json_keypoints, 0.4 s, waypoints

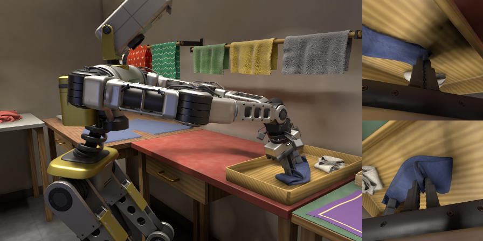R 623 -19 798, 32 25 -92, -72 -56 -40, 12. L 676 106 795, 45 -12 -88, 26 97 0, 3. Base. Camera 429 -950 1130, -16 97 -18, 99 16 -2
{"right": {"points": [585.0, -48.4, 907.9, 634.7, -10.0, 804.5, 611.9, -27.7, 791.8]}, "left": {"points": [622.3, 120.2, 900.8, 679.4, 117.0, 794.7, 673.3, 94.3, 794.7]}, "base": [0.0, 0.0, 0.000]}

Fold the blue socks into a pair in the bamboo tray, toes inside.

{"right": {"points": [593.4, -41.6, 908.0, 646.7, -0.3, 806.5, 616.6, -23.7, 789.8]}, "left": {"points": [622.3, 120.2, 900.8, 679.2, 116.2, 794.7, 673.6, 95.2, 794.6]}, "base": [0.1, 0.0, 0.000]}
